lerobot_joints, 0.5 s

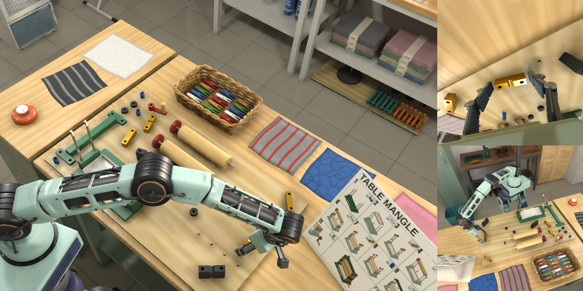R joints 61 69 -19 52 35 78 38, 320 -538 35, 20 31 -93, -86 52 -1, 93. Torso joints 415. Base. Camera -270 -619 1253, 58 20 -79, 37 -93 3
{"j1.pos": 61.3, "j2.pos": 68.5, "j3.pos": -18.8, "j4.pos": 51.8, "j5.pos": 35.0, "j6.pos": 78.3, "j7.pos": 37.7, "grip.pos": 67, "t1.pos": 414.6, "forward.pos": 0.0, "left.pos": 0.0, "turn_left.pos": 0.0}

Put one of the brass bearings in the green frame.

{"j1.pos": 61.3, "j2.pos": 68.6, "j3.pos": -18.8, "j4.pos": 51.7, "j5.pos": 35.0, "j6.pos": 78.3, "j7.pos": 37.7, "grip.pos": 47, "t1.pos": 414.6, "forward.pos": 0.1, "left.pos": 0.0, "turn_left.pos": 0.0}
